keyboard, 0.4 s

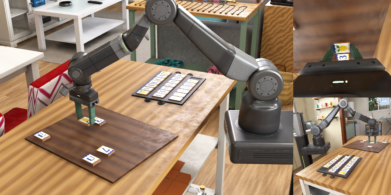R -250 783 1456, 0 100 0, -79 0 61, 55. Camera 834, -1 43 90, 100 2 0

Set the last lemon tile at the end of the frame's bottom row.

> d37 r15 w37 q16 x13
